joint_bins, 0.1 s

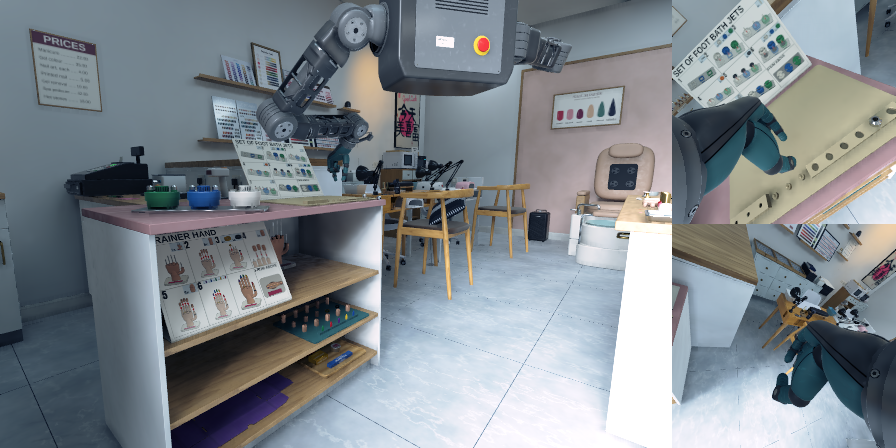R joints 98 70 -75 110 76 -82 40, 544 -332 1259, 1 0 -100, 100 -1 1, 11, tips 17 29 107, 17 65 108, 7 44 74, -10 40 66. L joints 29 40 -60 119 8 -97 87, 457 168 897, -1 1 -100, -88 -47 0, 16, tips 15 -25 124, 15 -69 125, 7 -43 74, -10 -40 65. Torso joints 427. Base. Camera -900 531 916, 96 -25 -15, -25 -97 0

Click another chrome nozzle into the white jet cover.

128 128 128 128 128 128 128 29 128 128 128 128 128 128 128 128 128 128 128 128 133 113 125 115 125 125 128 43 128 128 128 128 128 128 128 128 128 128 128 128 128 128 128 128
